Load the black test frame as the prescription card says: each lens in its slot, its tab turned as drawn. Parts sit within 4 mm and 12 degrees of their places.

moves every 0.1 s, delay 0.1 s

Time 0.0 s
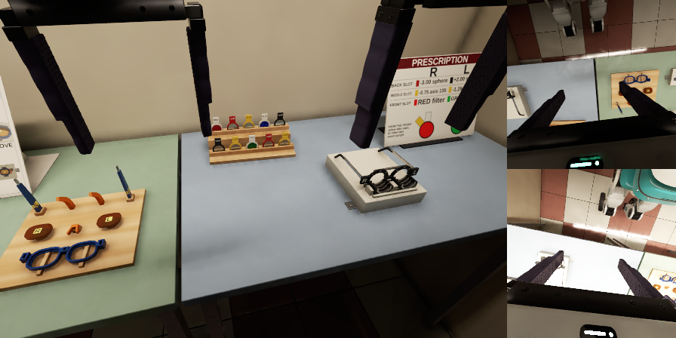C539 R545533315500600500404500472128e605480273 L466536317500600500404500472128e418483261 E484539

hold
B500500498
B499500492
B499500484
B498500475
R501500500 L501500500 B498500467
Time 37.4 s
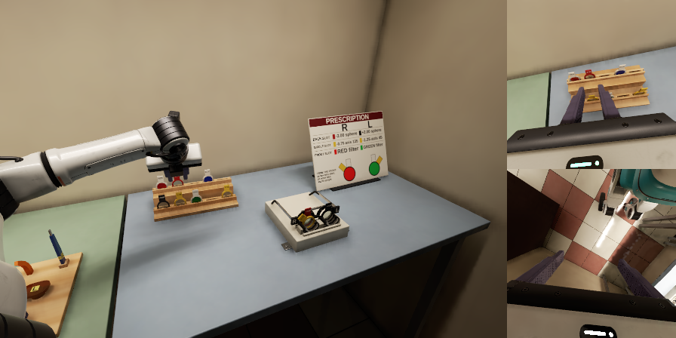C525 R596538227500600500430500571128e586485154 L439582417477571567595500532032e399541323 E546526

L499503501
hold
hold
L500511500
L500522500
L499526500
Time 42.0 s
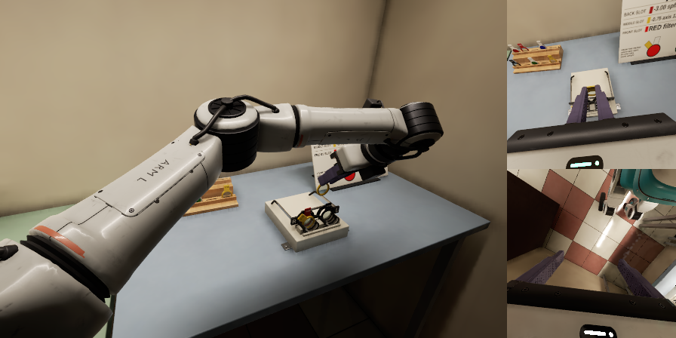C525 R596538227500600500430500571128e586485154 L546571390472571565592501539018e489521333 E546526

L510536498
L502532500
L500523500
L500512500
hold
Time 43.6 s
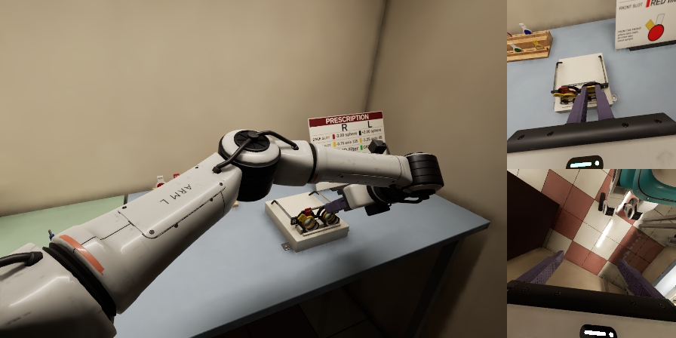C525 R596538227500600500430500571128e586485154 L550591389473571565593500538018e496532331 E546526

L500504500500500500506
hold
hold
hold
L502500501
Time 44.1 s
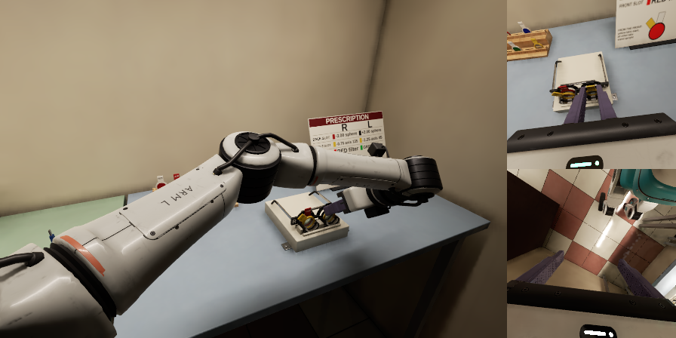C525 R596538227500600500430500571128e586485154 L550592389473571565593500538024e496533331 E546526

L504500502
L505500501
L506501501
L506501502
L505501503
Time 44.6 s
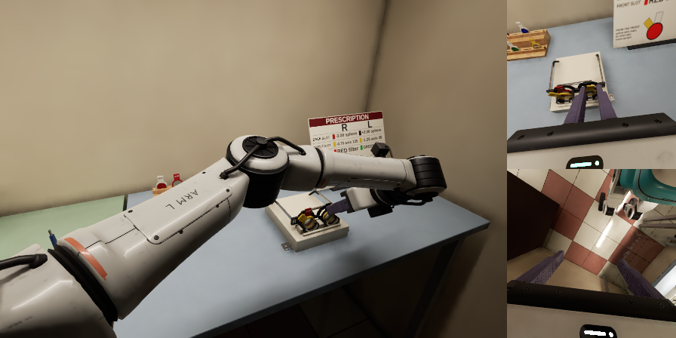C525 R596538227500600500430500571128e586485154 L553592390473571565592501538024e498533330 E546526

L505500502
L505500502
L506500502
L506501502
L505501502
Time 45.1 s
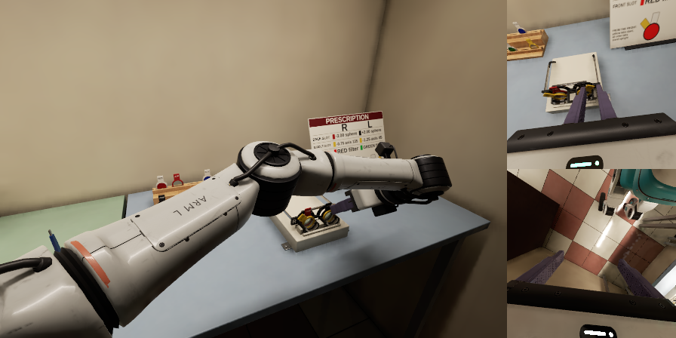C525 R596538227500600500430500571128e586485154 L556592391473571565592501538024e502535327 E546526

L504501502
L502500501
hold
hold
hold
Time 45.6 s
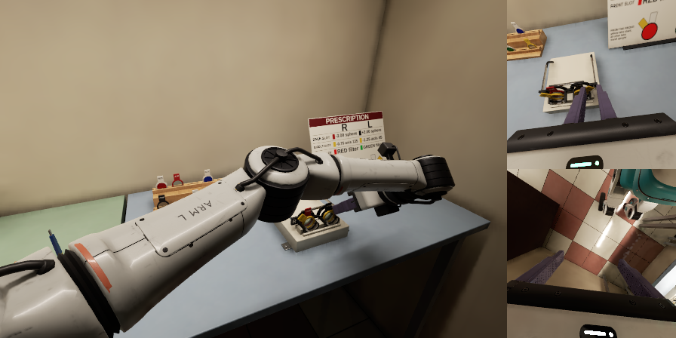C525 R596538227500600500430500571128e586485154 L557593392473571565593501538024e504536325 E546526

L500488500
L499476500
L495469501
L488470503500500500508
L473480508
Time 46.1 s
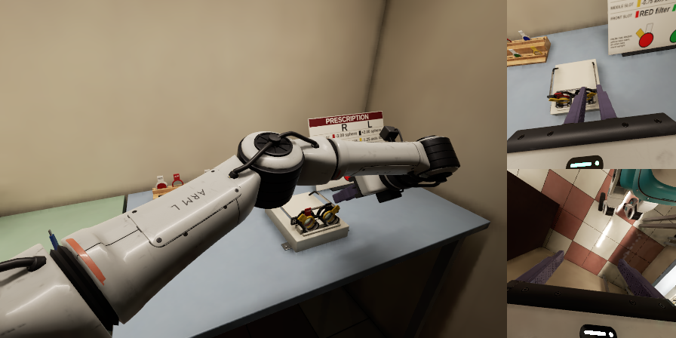C525 R596538227500600500430500571128e586485154 L556582392473571565593500538024e503531326 E546526

L460492512e457485526
L452499515e451487525
L450501514499500500500e449492522
L450501514499501500500
L450500515
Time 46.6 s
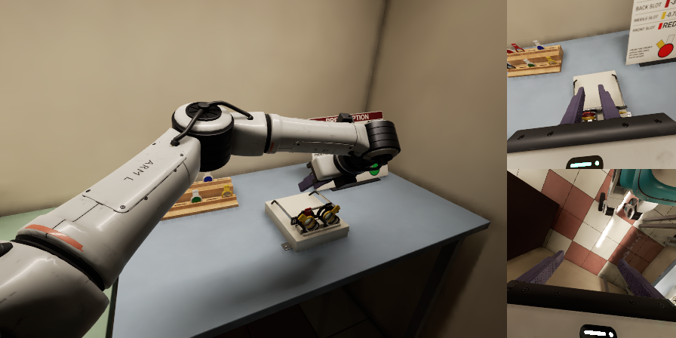C525 R596538227500600500430500571128e586485154 L532578399474571566593500537032e479523338 E546526

L450500515
L450501514500500501500
L450501514
L450500514
L450500515500500500500
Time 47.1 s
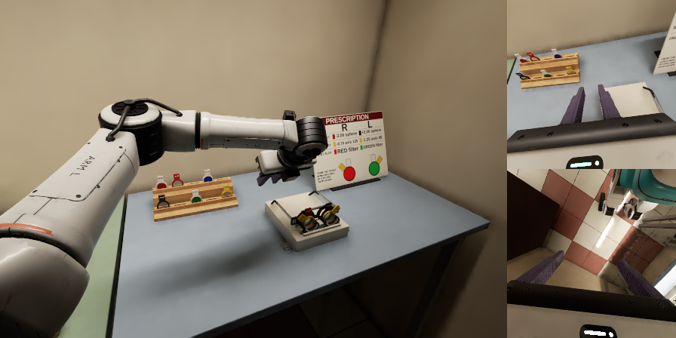C525 R596538227500600500430500571128e586485154 L504578407475570566593500536032e451524343 E546526

L450501515
L449500514499501500500e456505491
L450500514
L450500514
L450500515
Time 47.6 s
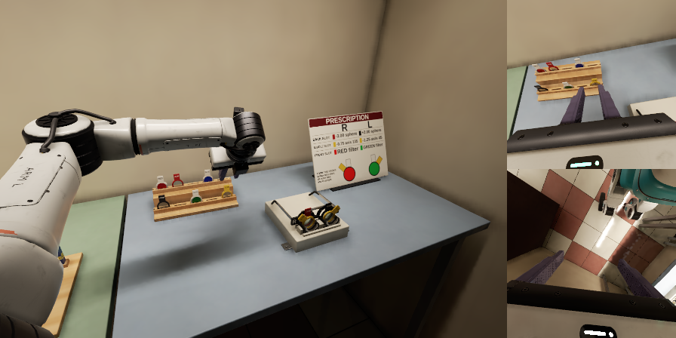C525 R596538227500600500430500571128e586485154 L476579414476571566594500534032e426528339 E546526

L450500515501500500500
L450500514
L450500514500501500500
L451500515
L450500515
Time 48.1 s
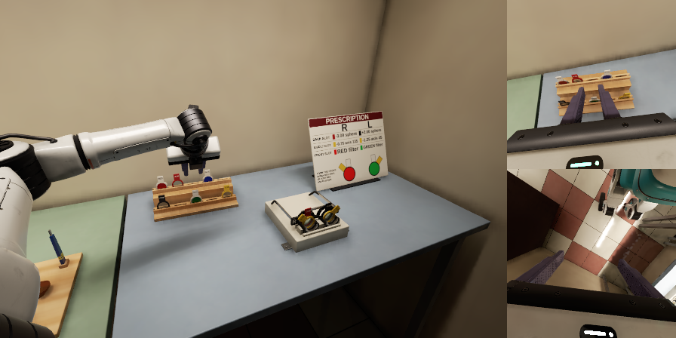C525 R596538227500600500430500571128e586485154 L448579422477571566594500533032e408535330 E546526

L450500514
L453503513501501501500
L457506512
L470510509
L485513505
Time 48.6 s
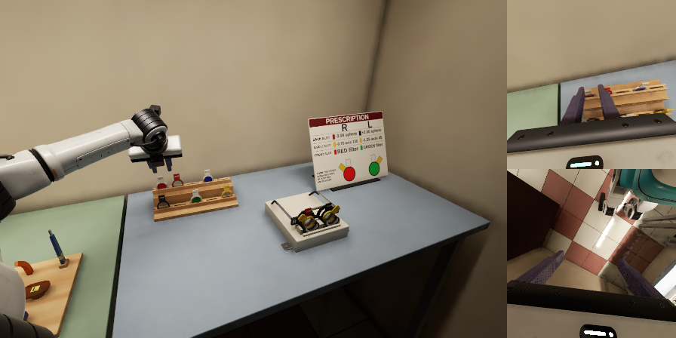C525 R596538227500600500430500571128e586485154 L422581430477571567595500532032e398541322 E546526

L495509501500500500500
L499503500
hold
hold
L501508500
L501515500e501503500
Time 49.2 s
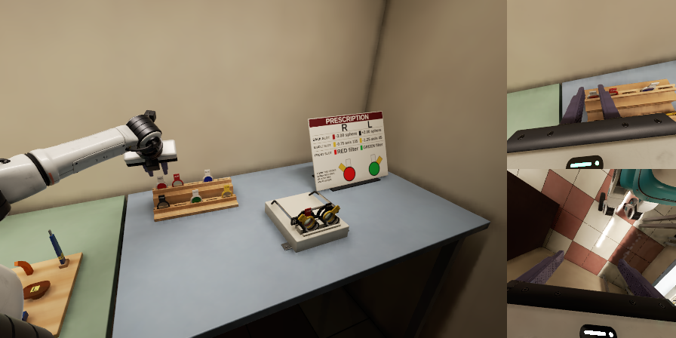C525 R596538227500600500430500571128e586485154 L420584430477571567595500532032e397542321 E546526

L501517500e501505499
L501514500
L500508500
L500503500
hold
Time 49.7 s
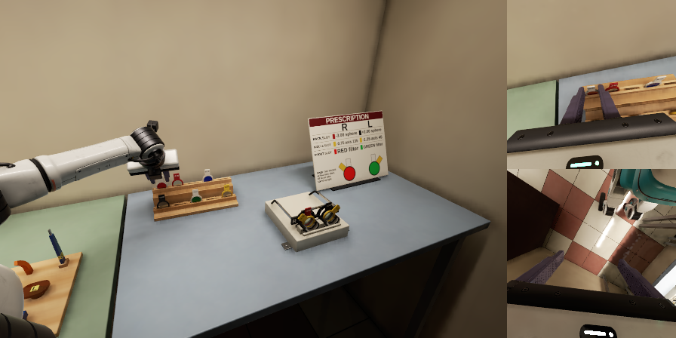C525 R596537227500600500430500571128e586485154 L420591430477571567595500532032e397543321 E546526

L500500500500500500468
hold
hold
hold
hold
hold
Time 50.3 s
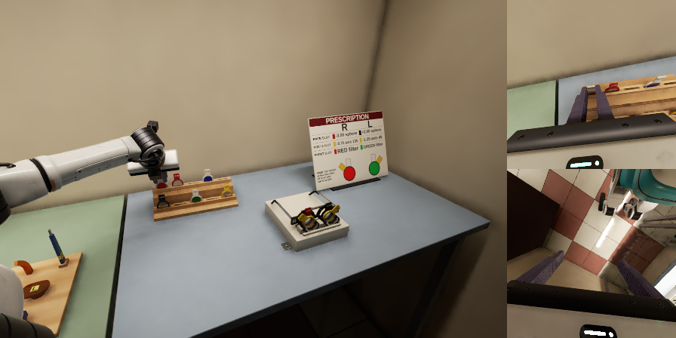C525 R596537227500600500430500571128e586485154 L420591430477571567595500532018e397543321 E546526

L500498500
L500488500
L501476499
L505465498
L511458496
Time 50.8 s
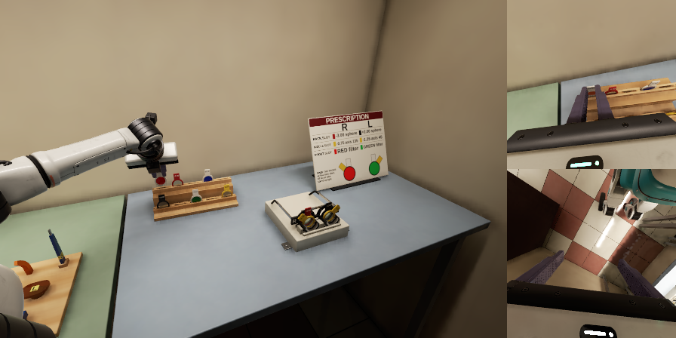C525 R596537227500600500430500571128e586485154 L421584430477571567595500532018e397542321 E546526

L524465490
L536476484500499500500
L543488482
L546497480500499500500
L547500480
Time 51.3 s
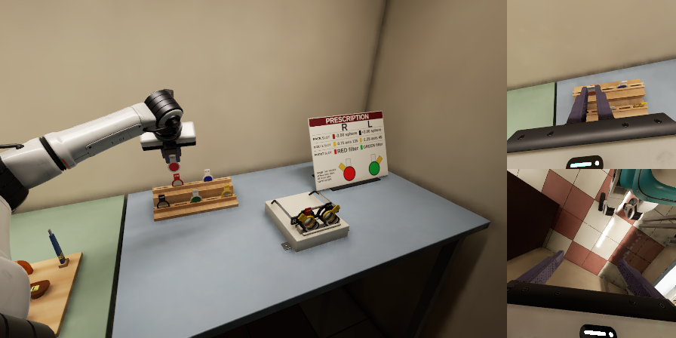C525 R596537227500600500430500571128e586485154 L438570423477570567594500533018e401539325 E546526

L547500480499499500500e520485513
L547500479
L547499479
L547500479499499500500
L547499480
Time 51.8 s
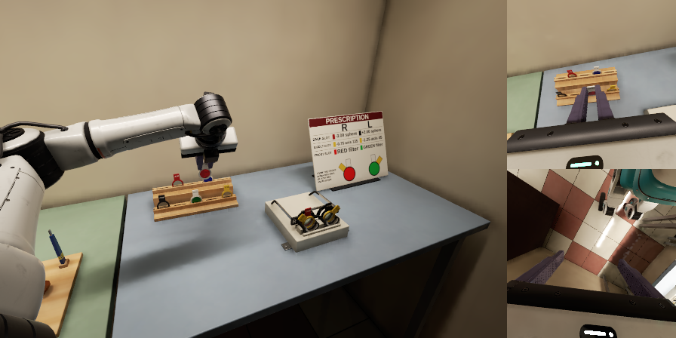C525 R596538227500600500430500571128e586485154 L465570411476570567594500534018e412532333 E546526

L548500480
L547500480500499500500e537485512
L547500479e539484510
L547499480e541487508
L547499480e543490506
